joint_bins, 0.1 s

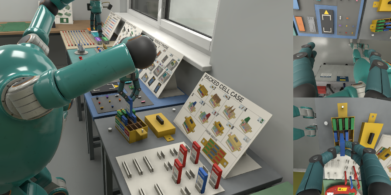R joints 129 42 -93 103 109 -75 75, 429 5 187, 4 -1 -100, 99 16 4, 6, tips 0 -11 145, 12 12 146, -12 11 147. L joints 141 98 -83 104 -58 115 -48, 370 356 405, 0 -1 -100, 0 -100 1, 126, tips 0 75 145, 12 -74 147, -12 -74 147. Torso joints 433. Base. Camera 114 -907 696, 35 81 -46, 92 -38 5

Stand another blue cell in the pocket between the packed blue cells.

126 127 127 129 125 130 126 0 128 128 128 128 128 128 128 128 128 128 128 128 128 128 128 128 255 128 128 128 128 128 128 128 128 128 128 128 128 128
